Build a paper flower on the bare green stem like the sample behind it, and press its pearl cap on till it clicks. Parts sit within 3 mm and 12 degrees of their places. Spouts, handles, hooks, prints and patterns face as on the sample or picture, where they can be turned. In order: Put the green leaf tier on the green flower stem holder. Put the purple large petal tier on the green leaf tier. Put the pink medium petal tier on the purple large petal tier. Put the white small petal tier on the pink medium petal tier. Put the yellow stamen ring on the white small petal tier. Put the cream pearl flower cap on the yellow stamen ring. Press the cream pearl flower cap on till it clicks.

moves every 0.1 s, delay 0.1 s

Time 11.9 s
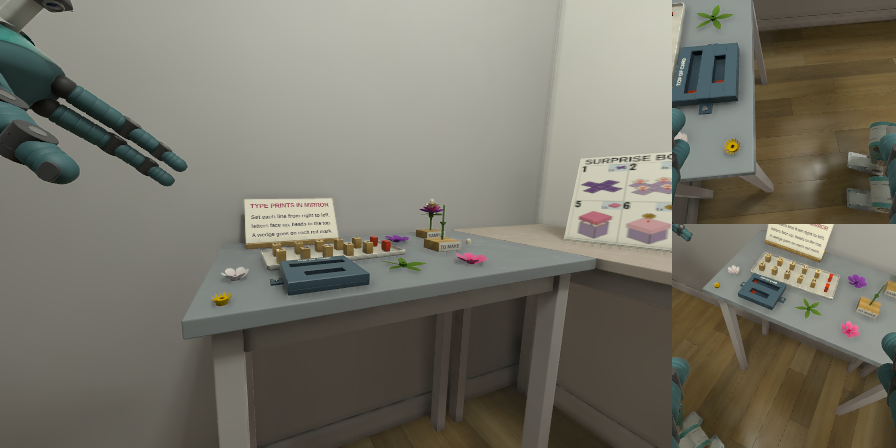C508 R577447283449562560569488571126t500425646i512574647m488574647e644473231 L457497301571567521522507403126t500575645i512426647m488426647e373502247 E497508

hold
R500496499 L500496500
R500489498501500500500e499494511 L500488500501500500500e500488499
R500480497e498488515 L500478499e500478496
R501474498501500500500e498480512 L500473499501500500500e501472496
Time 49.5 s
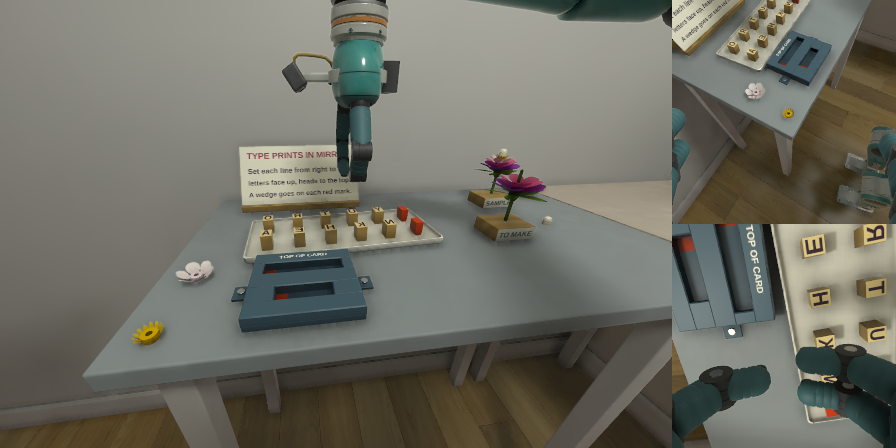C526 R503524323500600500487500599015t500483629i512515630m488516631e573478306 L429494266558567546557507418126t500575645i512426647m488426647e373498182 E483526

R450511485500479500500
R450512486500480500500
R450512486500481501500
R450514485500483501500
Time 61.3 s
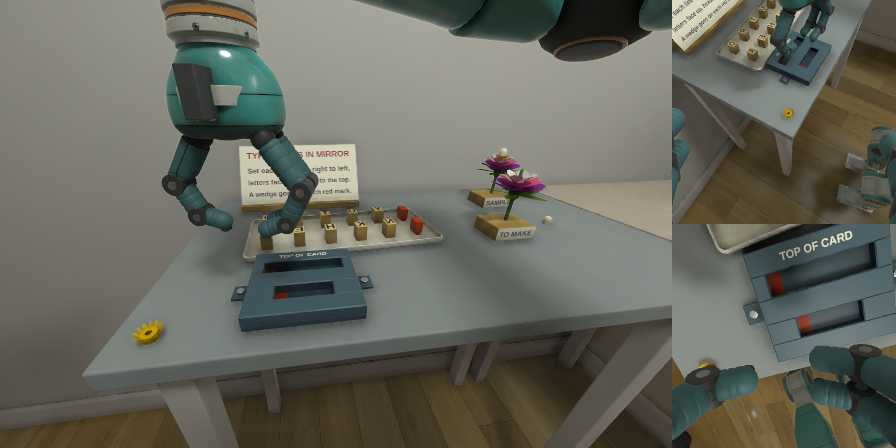C526 R476530296501600500599499485031t500476630i512523631m488523631e547482304 L429494266558567546557507418126t500575645i512426647m488426647e373497182 E483526

R457518480500507501500
R463520483500505501500
R476519489
R487515495
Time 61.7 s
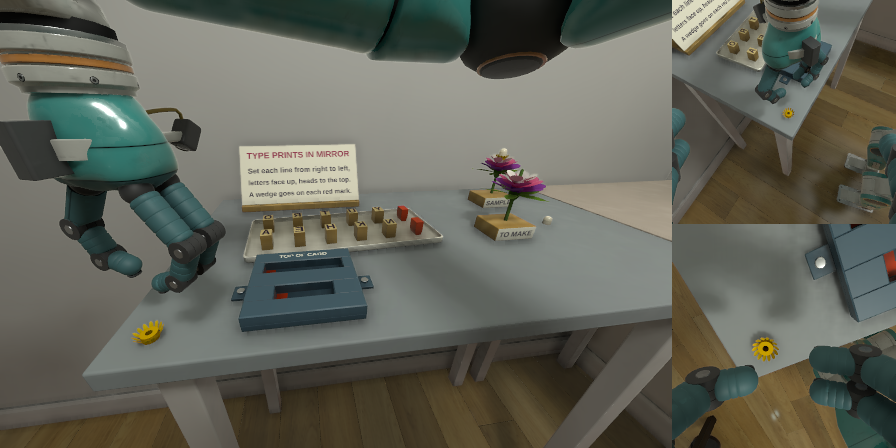C526 R459538288500600500597500476031t500476630i512523631m488523631e532486299 L429494266558567546557507418126t500575645i512426647m488426647e373497182 E483526

R496509498500500500500
hold
R500500500
R500500500
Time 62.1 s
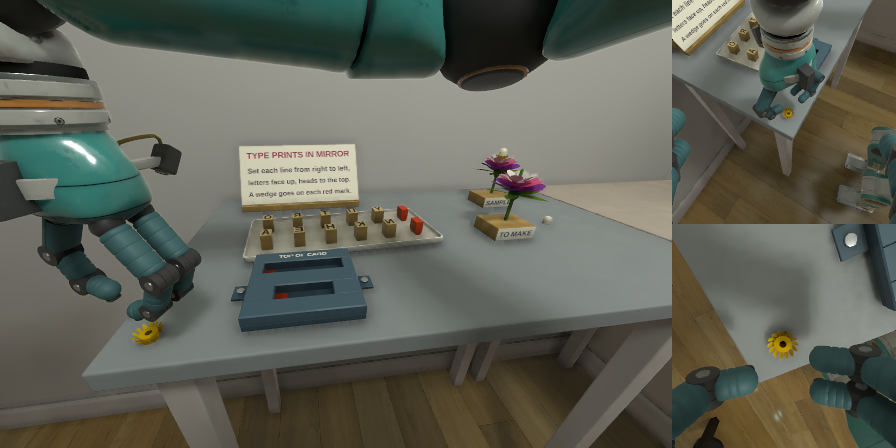C526 R457542287500600500597500476031t500476630i512523631m488523631e531487298 L429494266558567546557507418126t500575645i512426647m488426647e373498182 E483526

R500502500
R500509501
R499516502
R499519501500499500500
R499519500
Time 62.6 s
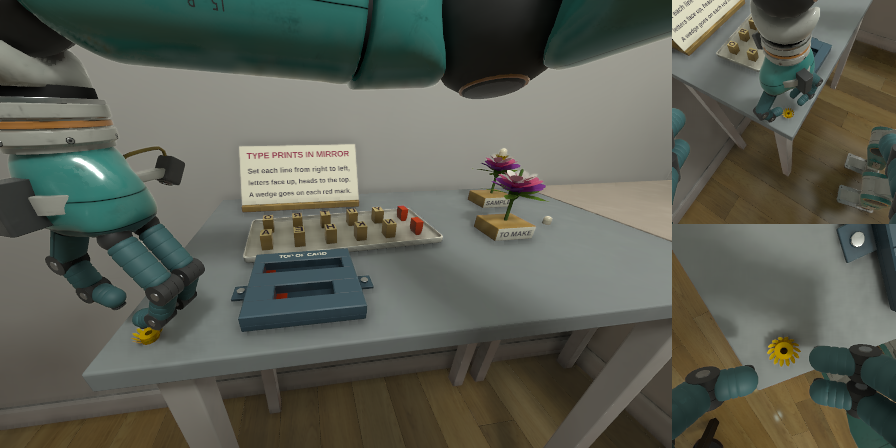C526 R457546288500600500597500476031t500476630i512523631m488523631e531489297 L429494266558567546557507418126t500575645i512426647m488426647e373498182 E483526

R500515500
R500510500
R500505500
hold
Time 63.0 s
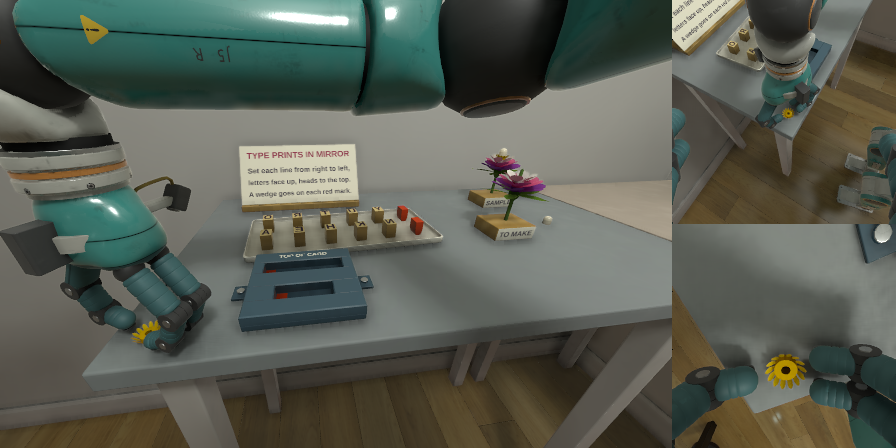C526 R456552288500600500597500477031t500476630i512523631m488523631e531492297 L429494266558567546557507418126t500575645i512426647m488426647e373498182 E483526

hold
Rt500506500i500494500m500495500
hold
Rm500495500
Rt500503500i500494500m500494500
